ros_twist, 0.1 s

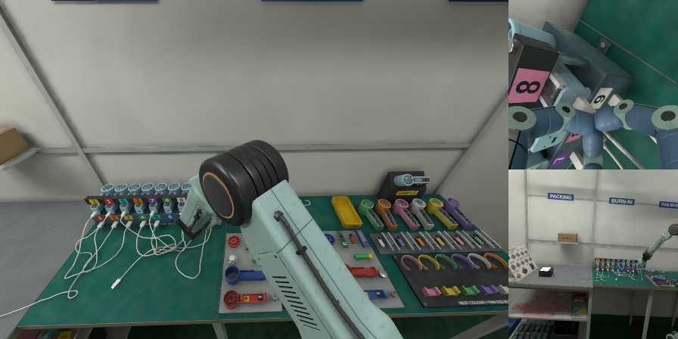R 621 76 95, 65 -30 -70, -62 32 -71, 0, tips 0 -6 131, 8 4 133, -8 4 133. Base. Camera 50 169 731, 71 -38 -59, -47 -88 0

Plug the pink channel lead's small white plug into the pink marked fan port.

twist: {linear: {x: -0.001, y: 0.004, z: 0.002}, angular: {x: -0.14, y: -0.26, z: -0.05}}
gripper: {position: 0.017}
thumb: {thumb_x: 0.000, thumb_y: -0.014, thumb_z: 0.002}
index: {index_x: 0.022, index_y: 0.013, index_z: 0.005}
middle: {middle_x: -0.027, middle_y: 0.012, middle_z: 0.005}
cmd_vel: {linear: {x: 0.000, y: 0.000}, angular: {z: 0.00}}
